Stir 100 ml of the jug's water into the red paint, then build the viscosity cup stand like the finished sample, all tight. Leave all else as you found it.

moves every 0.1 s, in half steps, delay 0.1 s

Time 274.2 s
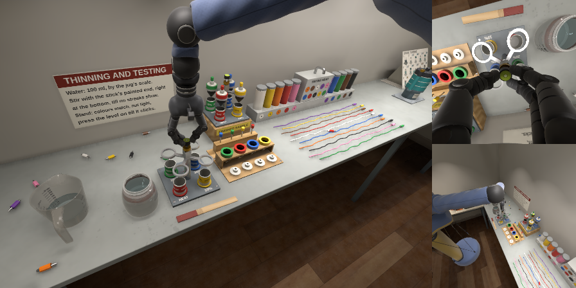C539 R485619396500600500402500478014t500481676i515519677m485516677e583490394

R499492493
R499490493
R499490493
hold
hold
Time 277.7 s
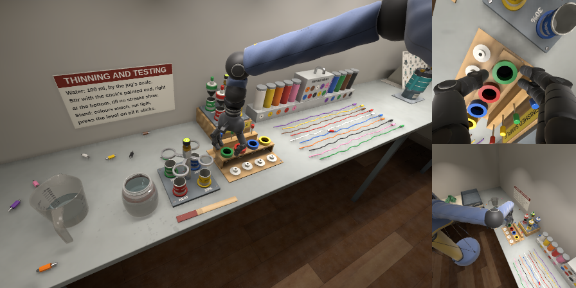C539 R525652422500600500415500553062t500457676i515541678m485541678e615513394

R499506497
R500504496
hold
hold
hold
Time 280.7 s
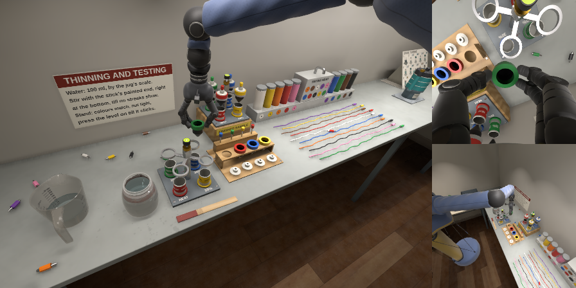C539 R487619423500600500400500497047t500465676i515535678m485535678e584494395

R409490412500446500500e414482490
R420508400500448500500e425494491
R434524399500454500500e433508493
R457550424500468500500e449526498
R477568458500482500500e465540502
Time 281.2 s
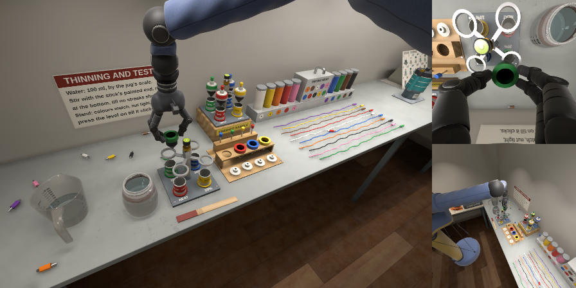C539 R467624401501600501410501456047t500465676i515535678m485535678e565492392

R493562483e482540504
R498540495e489530503
R502520496e496520503
R500508496e499514502
Re497510501
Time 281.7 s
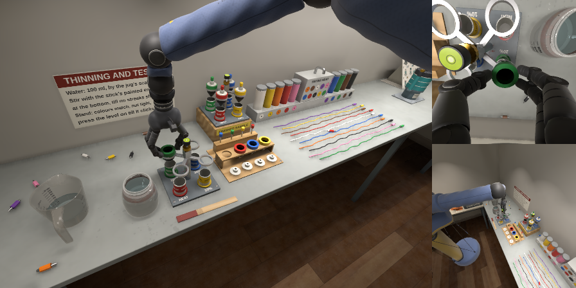C539 R466635399501600500412501453047t500465676i515535678m485535678e562498393

hold
hold
hold
hold
hold
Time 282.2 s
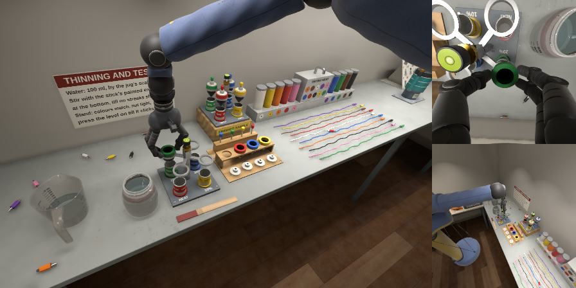C539 R466635399500600500412501453047t500465676i515535677m485534678e562498393

Rt500509498i500494499m500493498
R499498497500500500500t500503500i500498500m500497500
Rt500499500i500501500m500501500
Rt500498500i500502500m500502500
Rt500498499i500504500m500504500
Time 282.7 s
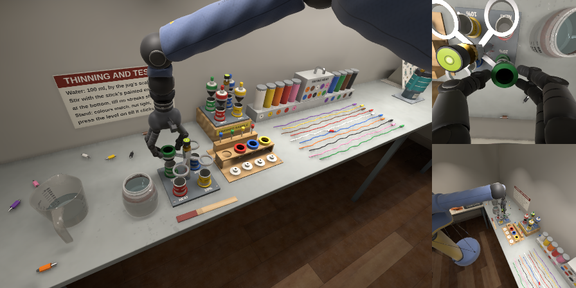C539 R466635399500600500412500453051t500462677i515536678m485535678e562498393

Rt500497500i500505500m500505500
Rt500495500m500505500
Ri500503500
hold
hold
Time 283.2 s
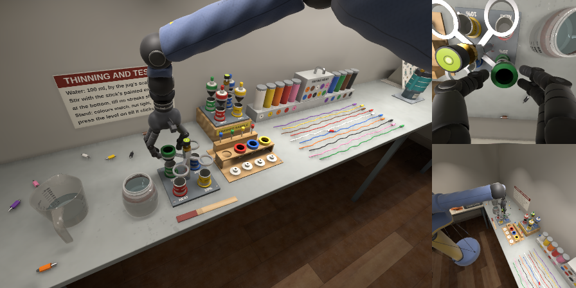C539 R466635399500600500412500453061t500457676i515540677m485541678e562498393

hold
hold
R501492498
R502472496
R509446500500496500500
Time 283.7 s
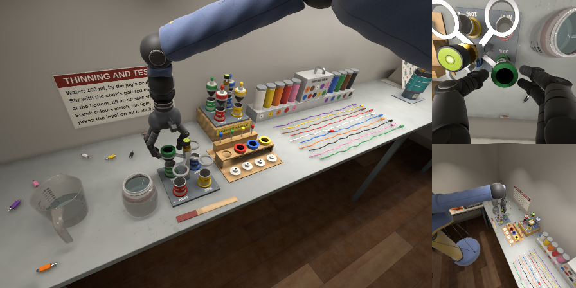C539 R466633399500600500412500453061t500457676i515541677m485541678e563497393

R533418511500486500500e544454499
R560402523500476500500e569442499
R584406534500468500500e590446498
R597426539498462499500e592460497
R606464544499458497500e594480498
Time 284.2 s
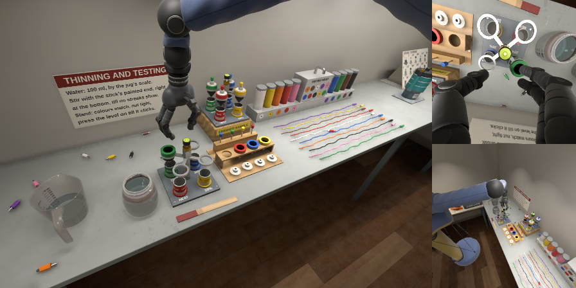C539 R483612406499600500425499434061t500457676i515541677m485541678e583483392

R610500548499454497500e597520505
R611534546499456497500e595550508
R607554546501458498500e584548504
R603562544501458498500e580558502
R603560542501458498500e580562500
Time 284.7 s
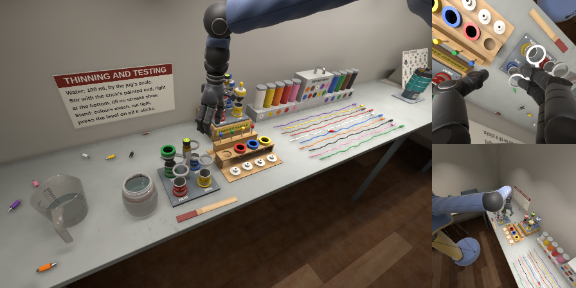C539 R511621419500600500457499410061t500457676i515541677m485541678e608492393

R607560542501458498500
R603558542503458499500e577556492
R597558539503460499500e574554490
R588558534500464500500e558552490
R552546521500478500500e530546496
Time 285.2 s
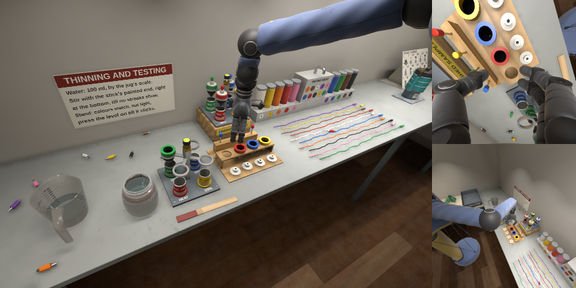C539 R538637430500600499493499400061t500457676i515541677m485541678e628506390

R520534506e509534500
R499518497503498499500e496518503
R497508496
R499500497
hold
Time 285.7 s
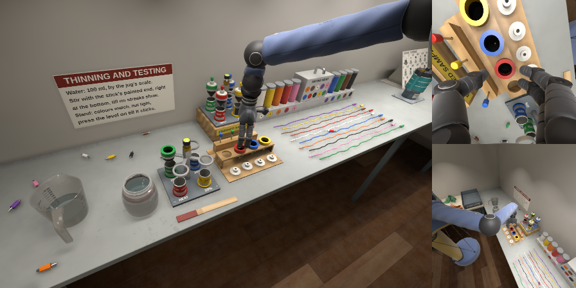C539 R541643431500600500497500400061t500457676i515541677m485541678e629510390

hold
hold
R497510496
R498524495
R498536495
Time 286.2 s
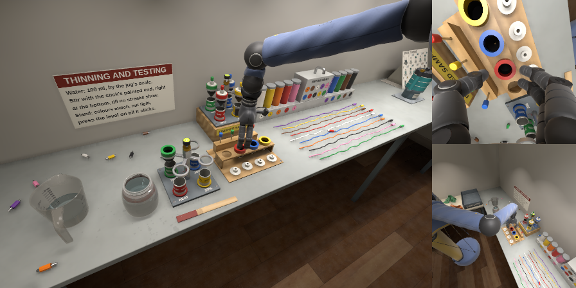C539 R540646431500600500497500400061t500457676i515541677m485541678e629511391

R500540496
R500532496
R500518496
R500506496
R500502496
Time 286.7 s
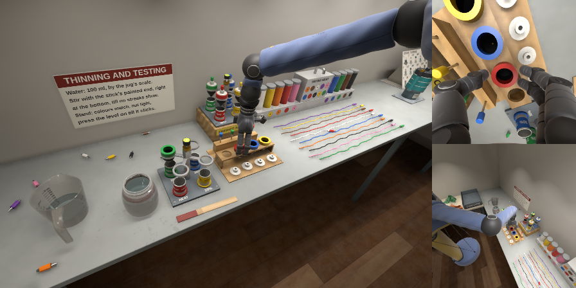C539 R540654431500600500497500400061t500457676i515541677m485541678e627515391

R499500497
R499500497
Rm500501501
hold
Rt500504500i500497501m500497501
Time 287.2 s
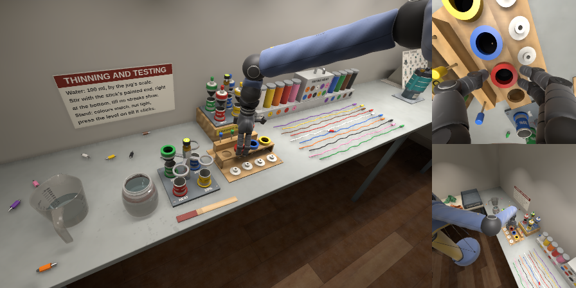C539 R540654431500600500497500400061t500457676i515541677m485541678e627515391

Rt500505500i500496500m500496500
Rt500505500i500495500m500495500
Rt500505500i500495500
Rt500505500i500496500m500495500
Rt500500501i500496500
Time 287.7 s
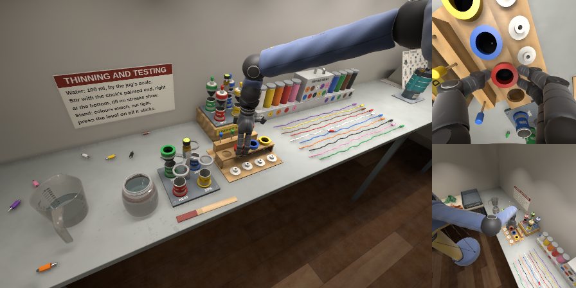C539 R540654430500600500497500400051t500463677i515535678m485539678e627515391

Rt500502500i500499500m500499500
Rt500506498i500496499m500497499
Rt500512497i500493499m500494499
Rt500512497i500491498m500492499
R499494497t500512497i500490498m500492499
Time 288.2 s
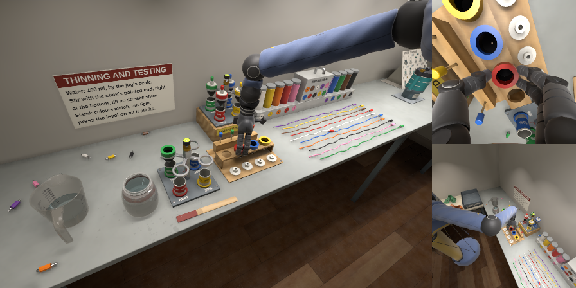C539 R540654431500600500497500400048t500465676i515535678m485536677e627515391

R500474496i500489498
R498446495e504480497
R491414488500498500500e509468496
R477396476500496500500e505462496
R452402454500490500500
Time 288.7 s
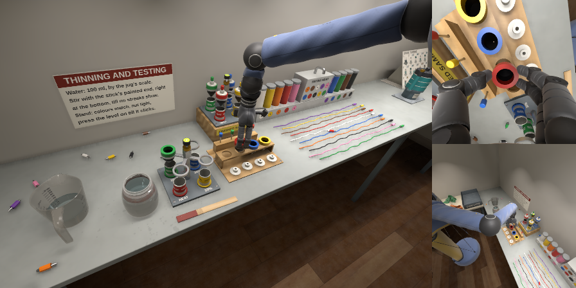C539 R538638429499600500498500400047t500465676i515534678m485536677e630508390

R430420435499482497500
R417430426499478497500
R414436424498480499500e441468512
R416438423498480499500e440466511
R416436423498478499500e433466510
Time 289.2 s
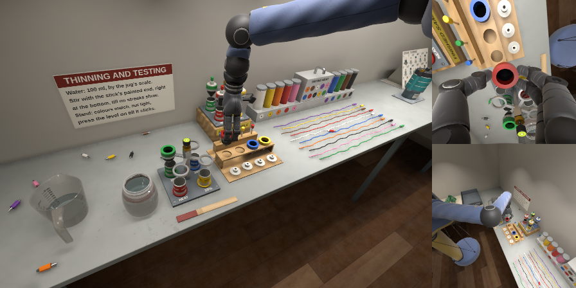C539 R518620411500600500516500401047t500465676i515534678m485536677e618499392

R416436420500478500500e433466507
R415436422500480500500e429466505
R416438423498480499500e427468504
R415450422498478499500e419466502
R418498424500480500500e408464498
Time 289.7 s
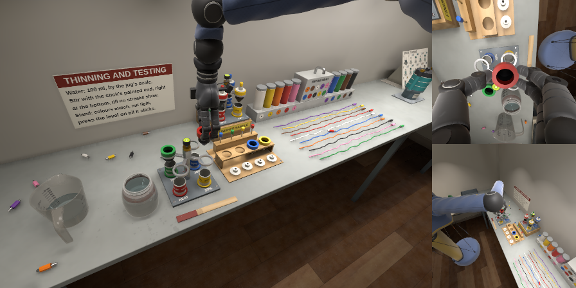C539 R495605391500600501535500406047t500465676i515534678m485536677e598489393

R424546430500482500500e407486500
R439578444497484501500e418524504
R454590459497488501500e439546508
R475592475499494502500e457556509
R490586485
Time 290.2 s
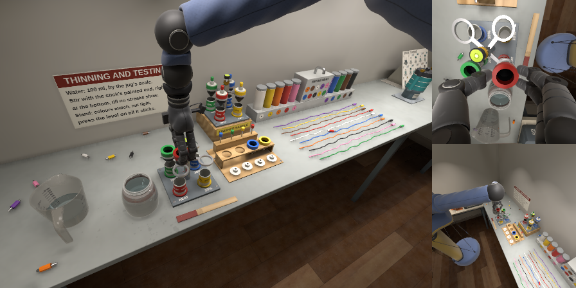C539 R480624378501600500546499411047t500465676i515534678m485536677e576493394

R499564493e497560510
R502540496
R501520498
R499510497
hold
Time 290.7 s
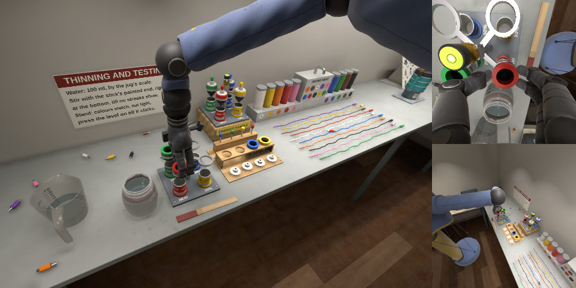C539 R480635378500600500546500411047t500465676i515534678m485535677e575501395

hold
hold
hold
hold
hold
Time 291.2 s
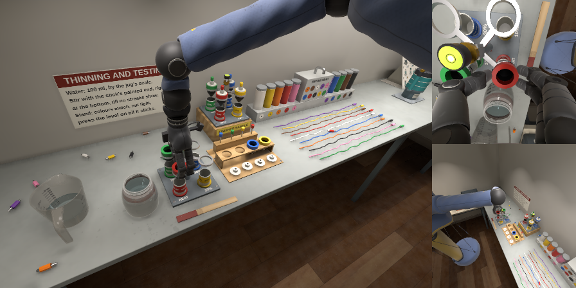C539 R480635378500600500546500411047t500465676i515534678m485535677e575501395

Rt500506499i500495499m500497500
Rt500501500i500499500m500499500
Rt500499500i500501500m500502500
Rt500497500i500503500m500503500
Rt500497500i500504500m500504500
